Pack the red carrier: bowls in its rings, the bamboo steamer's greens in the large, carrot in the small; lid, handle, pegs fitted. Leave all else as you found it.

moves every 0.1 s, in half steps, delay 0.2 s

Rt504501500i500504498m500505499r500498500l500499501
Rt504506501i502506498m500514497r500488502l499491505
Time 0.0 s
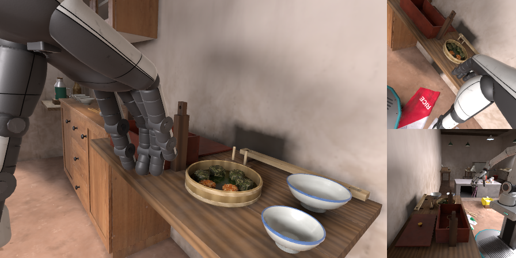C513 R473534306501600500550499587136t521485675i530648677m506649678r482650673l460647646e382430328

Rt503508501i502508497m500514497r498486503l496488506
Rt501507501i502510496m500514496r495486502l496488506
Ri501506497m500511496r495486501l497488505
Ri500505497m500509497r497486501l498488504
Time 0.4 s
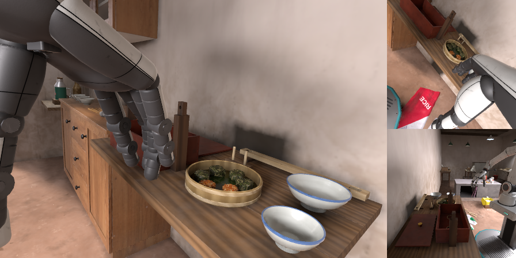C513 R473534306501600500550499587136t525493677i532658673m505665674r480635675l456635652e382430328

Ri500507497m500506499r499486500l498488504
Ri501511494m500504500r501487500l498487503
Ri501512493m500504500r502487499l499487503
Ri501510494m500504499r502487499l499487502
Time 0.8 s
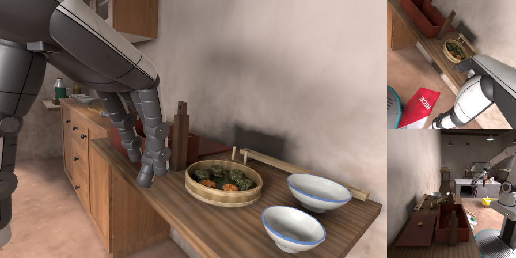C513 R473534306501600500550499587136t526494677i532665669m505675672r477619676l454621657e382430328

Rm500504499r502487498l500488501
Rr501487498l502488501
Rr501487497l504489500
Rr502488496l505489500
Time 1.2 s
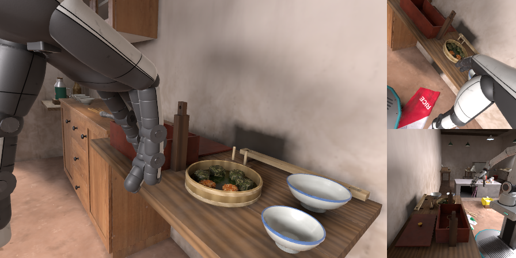C513 R473534306501600500550499587136t526494677i533677662m505681671r479599674l453602660e382430328

R517500510r502488496l505489499
R544498523r502488495l504489499
R570498534500502500500r501488495l504489498
R584498544r501489495l504489498
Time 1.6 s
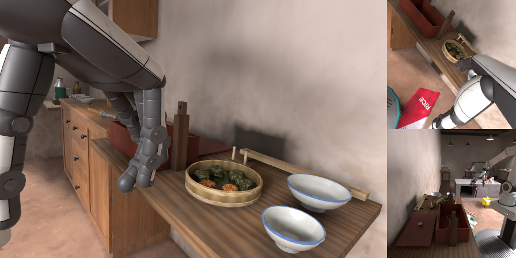C513 R476534308500600501550499587136t526494677i533677662m505681671r481585669l459589659e382430327

R593498549499504498500r502489494l505490497
R593496549r502489494l505490497
R593496549500504496500r502490493l504490496
R592498547r501490493l504490496
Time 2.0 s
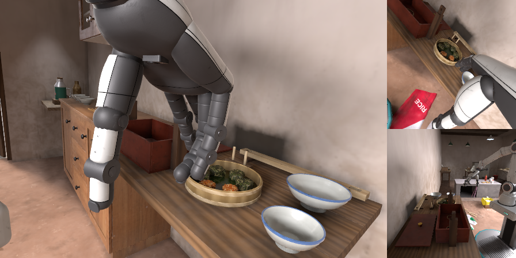C513 R494534317499600500552501586136t526494677i533677662m505681671r484569662l465574656e392430321

R593496549502504495500r501490493l504490495
R593496549r501491492l504492496
R593496549500504496500r501491492l503495497
R592496547500504496500r501492492l503497497
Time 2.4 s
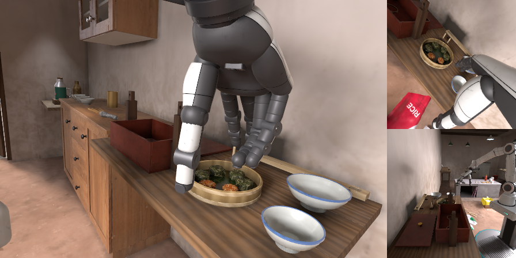C513 R515534328499600500554501584136t526494677i533677662m505681671r485556653l469561651e406432318

R592496547502504495500r501492491
R595496548r501492491l503498498
R592498547500504496500r501493491l503498497
R592496547r501493491
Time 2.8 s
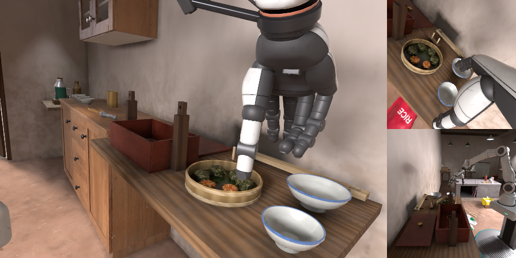C513 R535533338499600500556501583136t526494677i533677662m505681671r487546642l470556647e422437319

R593496549500504496500r501494491l503499498
R593496549r501496492l503499497
R595496548500504496500r501497494l503499497
R593496549r500499495l504499497
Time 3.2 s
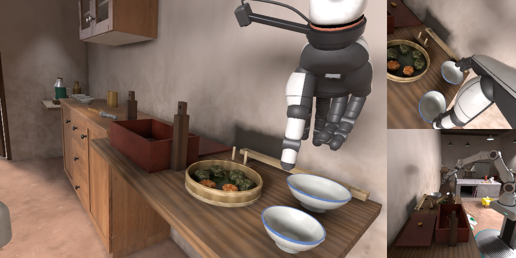C513 R556533348499600499558501582136t526494677i533677662m505681671r488538631l470552643e438445321

R587496545503504497500r500499495l504499497
R576496539r500500495l504499497
R569494533500502496500r500500495l504499497
R557496529r500500496l504499497
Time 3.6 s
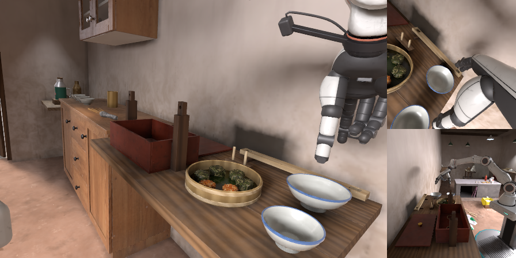C513 R575533358498600500560501580136t526494677i533677662m505681671r488537624l472548638e456460325

R546496523500502496500r500500496l504499497
R532496515r500500496l504499497
R516496507r500500496l503499497
Rr500500496l503499497
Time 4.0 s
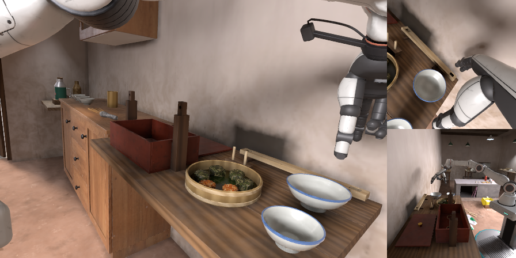C513 R587533364499600499560501580136t526494677i533677662m505681671r488537619l473547635e468478328

R499496498r500501496l503499497
Rr500501496l504499497
Rr500501496l504499497 B502502500
Rr500501496l504500497 B509509500
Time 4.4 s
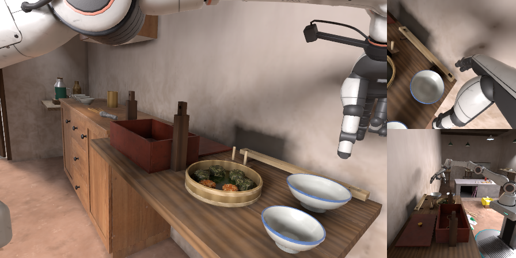C513 R588533365500600500560500580136t526494677i533677662m505681671r488538614l473545631e470483328

Rr500501496l503500497 B519519500
Rr499501497l503500497 B527527500
R496498506r499501497l503500497 B528528500
Rr499502497l503499496 B521520499
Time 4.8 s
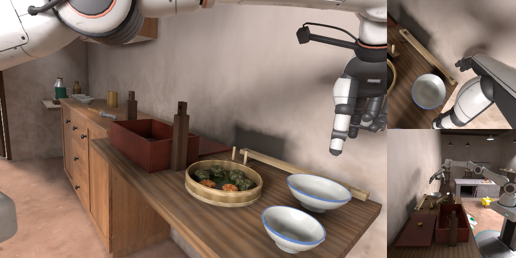C513 R587533372500600500560500580136t526494677i533677662m505681671r488539609l474544628e469483333

Rr500502497l503499496 B510509499
Rr500502497l503499496
Rr500502497l503500496
Rr500502497l503500496
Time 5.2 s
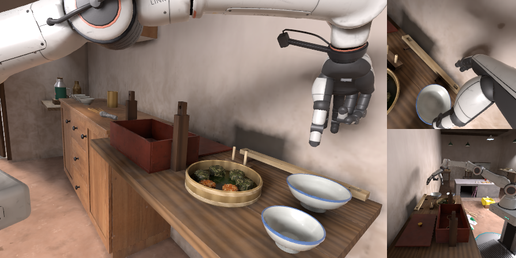C513 R584533383500600499560500580136t526494677i533677662m505681671r488541604l474543624e466483346

Rr499502497l503500496
Rr499502497l503500496
Rr499502497l503500496
Rr500502497l503500496
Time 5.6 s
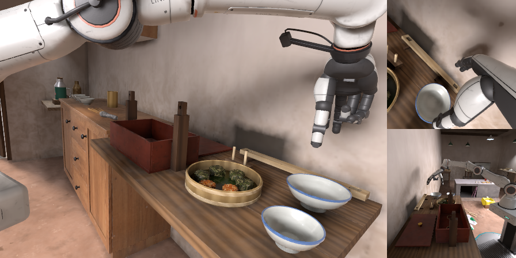C513 R584533382500600500560500580136t526494677i533677662m505681671r487545598l474542618e466483345

Rl503500496
Rr500501499l503500496
Rl503500496
R497506499l503500496e500510500
R497520499l503500496e500524500
R496536500l502500496e500536500
R496548500l502500496e498540501
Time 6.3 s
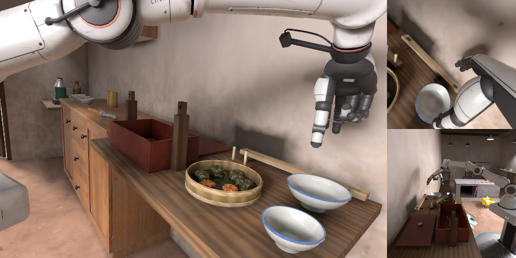C513 R584534382500600500561500580136t526494677i533677662m505681671r487547595l475542612e466485345

R496548500l502500496e500540500
R497544499l502501496e500542500
R497538499l502501496e500542500
R497538499l502501496e500544500
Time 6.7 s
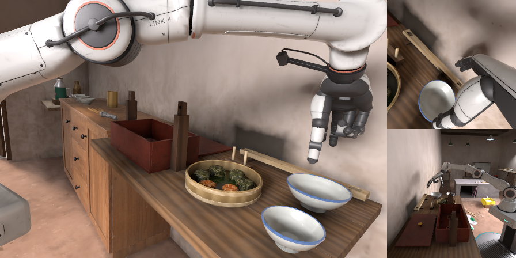C513 R584544382500600500560500580136t526494677i533677662m505681671r487547595l474541608e466492345

R497538499l502501496e502546499
R497538499l502501496e502544499
R497532499l502501496e502544499
R497518499l502501496e503540501
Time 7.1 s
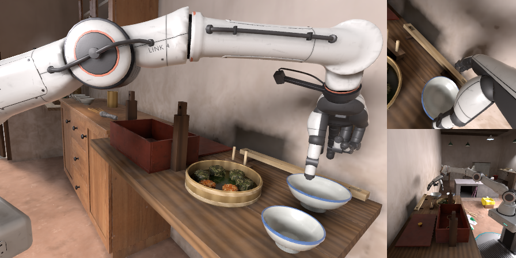C513 R584553382500600500561500580136t526494677i533677662m505681671r487547595l474542603e466501345

Re502522499
Rl502501497
Rl502501497
Rl502501497
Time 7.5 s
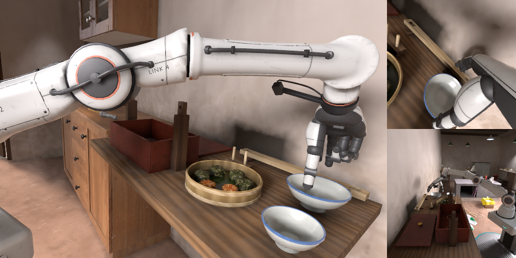C513 R584558382500600500561500580136t526494677i533677662m505681671r487547595l473543599e466508345

Rl502502497
R495506498l502502497
R488518492l502502497
R486528491l501501497
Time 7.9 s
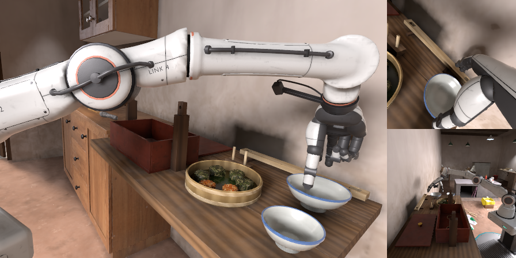C513 R584558382500600500561500580136t526494677i533677662m505681671r487547595l473544597e466508345

R491534493l501501497
R497536497l501501497
R497534499l501502497
R496524501500500500500l501502497
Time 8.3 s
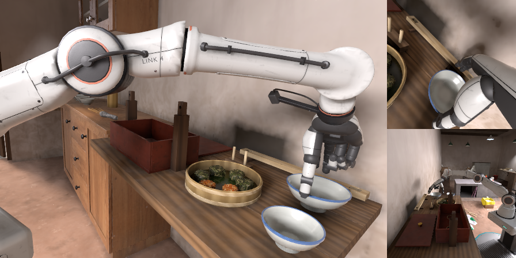C513 R583564380500600500560500580136t526494677i533677662m505681671r487547595l473546593e463502345

R498510501l501502497
hold
R497496499
hold
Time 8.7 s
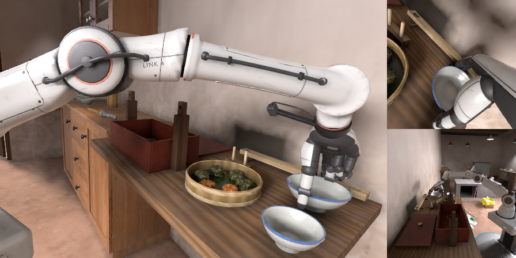C513 R583570381500600500561500580136t526494677i533677662m505681671r487547595l472548589e463503345

Rt499519501m500487506
Rt499521501
Rt500519500m500486505
Rt500512499m499486505
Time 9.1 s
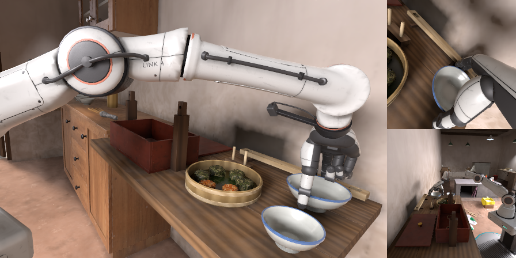C513 R583570380500600500561500580136t525499677i533677662m505677672r487547595l472548589e463503345

Rt500515499
Rt498517500m500486504
Rt497518501
Rt495513501m501486504
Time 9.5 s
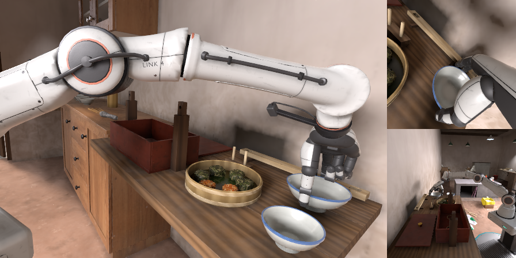C513 R583570381500600500560500580136t526511677i533677662m504670676r487547595l472548589e463503345

Rt494513502
hold
hold
hold
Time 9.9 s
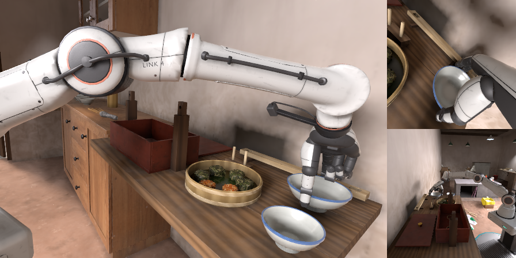C513 R583569381500600500561500580136t523510678i533677662m503671675r487547595l472548589e463503345

R488474509
R477450522
R458436545502498499500
R442442560500496500500
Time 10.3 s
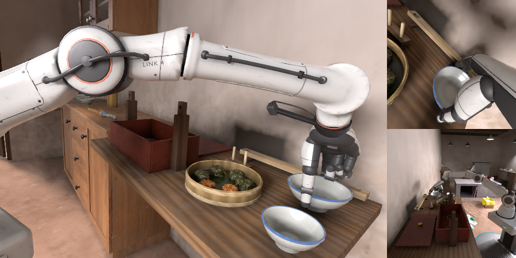C513 R581567382500600500561500580136t521509679i533677662m503671675r487547595l472548589e461499346

R436450571500494500500
R433454574500494500500
R430460573500494500500
R431460571500494500500
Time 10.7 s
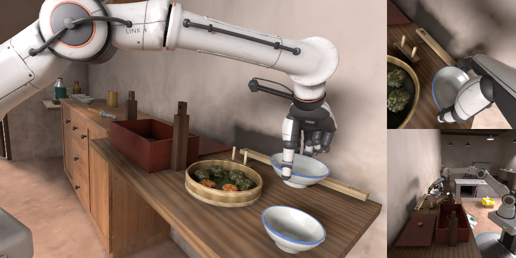C513 R569555396500600500558500581136t520510679i533677662m504670675r487547595l472548589e451485351

R430462573500492500500
R430464573500492500500
R430466571501492502500
R427466570503492501500
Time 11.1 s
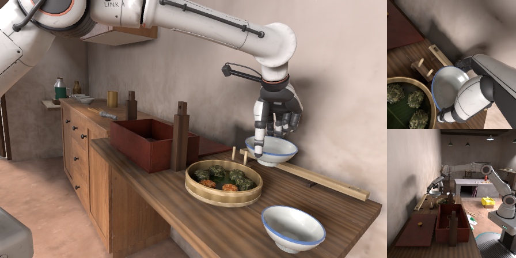C513 R557549410500600500555500584136t520509679i533677662m504670675r487547595l472548589e442478354

R425466571502490499500
R427468570500490500500
R423470572501488502500
R424474567501488502500
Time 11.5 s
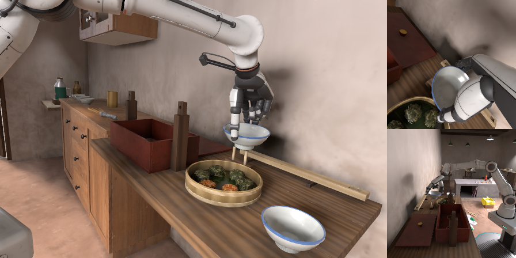C513 R541542426500600500549500587136t520509679i533677662m504670675r487547595l472548589e432471358

R422474564502488499500
R419476562502488499500
R415480562501488502500
R414484560501488502500
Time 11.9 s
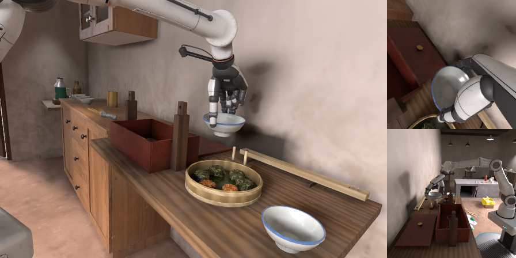C513 R525537441501600499541500591136t520509679i533677662m504670675r487547595l472548589e424467361

R413484557503488501500
R409488554503486501500
R406492551501486502500
R406496546500486500500
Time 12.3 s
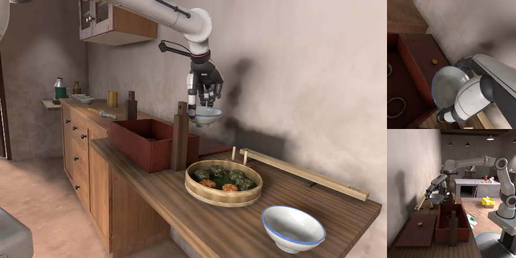C513 R506534454500600499533500594136t520509679i533677662m504670675r487547595l472548589e416463362

R406498540502486499500
R402502535503486501500
R400508529501488502500
R398512526501488502500
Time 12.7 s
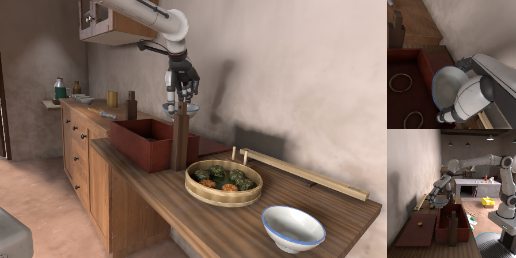C513 R486534465501600499523500597136t520509679i533677662m504670675r487547595l472548589e407461361

R400514521501486502500
R405518515501488502500
R419518509501490502500
R441512502503492501500
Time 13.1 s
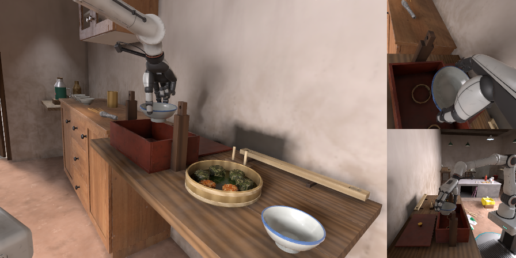C513 R461537472501600499512501599136t520509679i533677662m504670675r487547595l472548589e398458357

R469504497
R490500497
hold
hold
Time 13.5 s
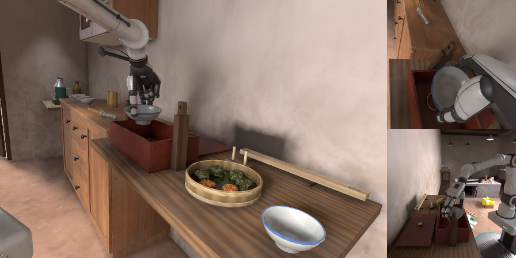C513 R450540473501600500507500600136t520509679i533677662m504670675r487547595l472548589e395457355

hold
hold
R500494496
hold
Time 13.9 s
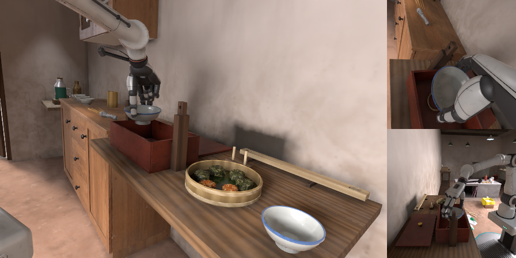C513 R450540473500600500507500600136t520509679i533677662m504670675r487547595l472548589e395457355

hold
hold
R503520501493500499500
R505546502484500498500
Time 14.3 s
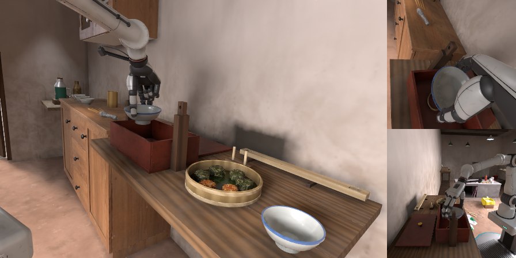C513 R450540473500600500507500600136t520509679i533677662m504670675r487547595l472548589e395457355

R505566502487500499500
R503570501
R501568497
R500558496
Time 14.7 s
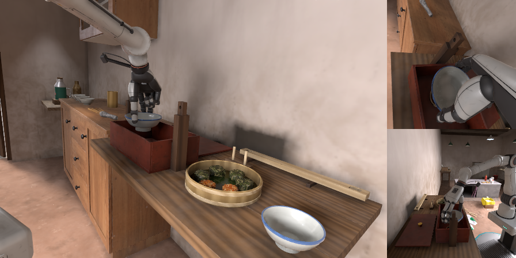C513 R451549473501600491508508599136t520509679i533677662m504670675r487547595l472548589e398458360

R499540496
R499522498
R499514498
R501510497
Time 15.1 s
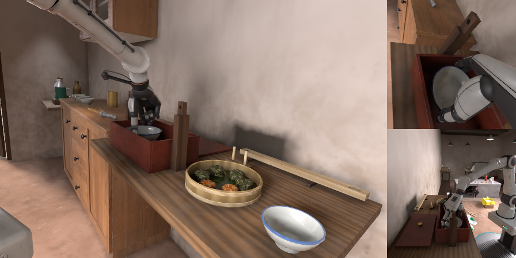C513 R451563473501600491508509599136t520509679i533677662m504670675r487547595l472548589e400460364

R501506497
hold
hold
Rt501487497m500508497
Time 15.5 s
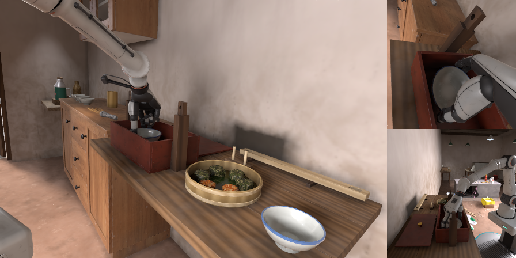C513 R451565473501600492508508599136t520509679i533677662m504670675r487547595l472548589e401460364

R499502498500500500500t500487497m500510496
Rt499488497m500511495
Rt500495499m501505498
Rm501498501
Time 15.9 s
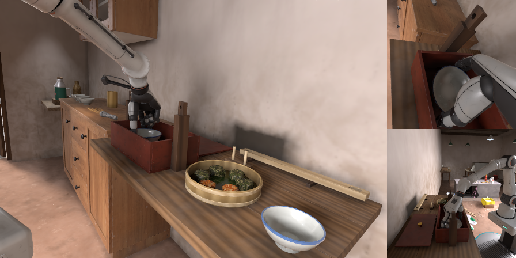C513 R451566473501600491508508599136t520499677i533677662m504678672r487547595l472548589e401460364

Rm501496502
Rt501500500
Rm501498501
Rm501499500
hold
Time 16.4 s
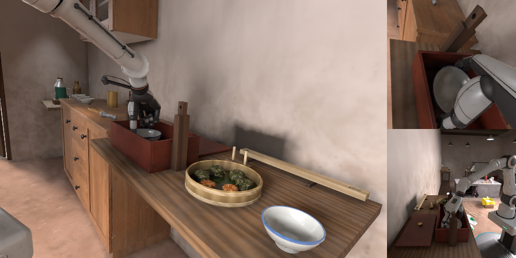C513 R451566473501600492508508599136t521496676i533677662m506676673r487547595l472548589e401460364

hold
R499472498
R499444498
R499428498
R502430495
R519432477
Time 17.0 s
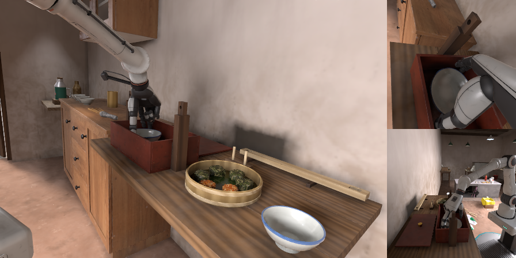C513 R451558473501600492508508599136t521496676i533677662m506676672r487547595l472548589e399459362

R538436455
R554442435
R564450423
R569460419
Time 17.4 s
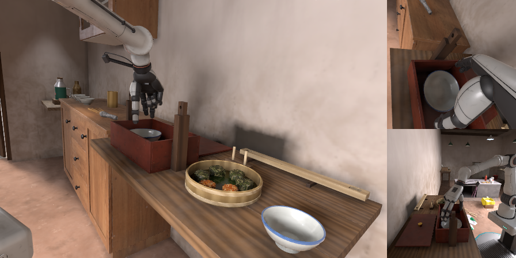C513 R455545468501600492508508599136t521496676i533677662m506676672r487547595l472548589e398458358

R570464418
R572466417
R570470418498500501500
R572474417500500500500
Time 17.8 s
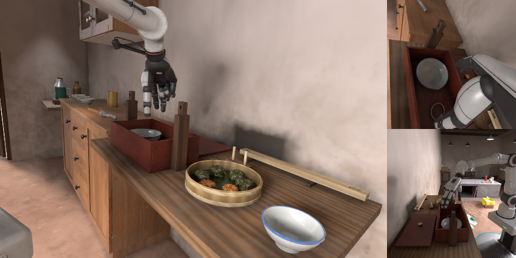C513 R470536451501600493508507599136t521496676i533677662m506676672r487547595l472548589e397457352

R573476415
R572482415
R573486415498500501500
R575490412
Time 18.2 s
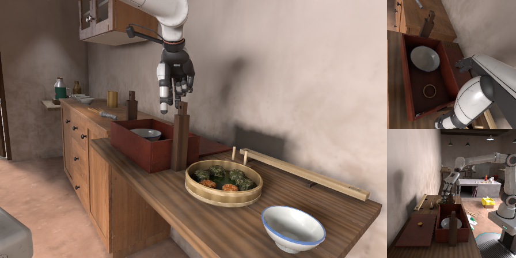C513 R485529433501600494507505600136t521496676i533677662m506676672r487547595l472548589e400457349

R573496415
R573500415500500500500
R571504413
R571510413
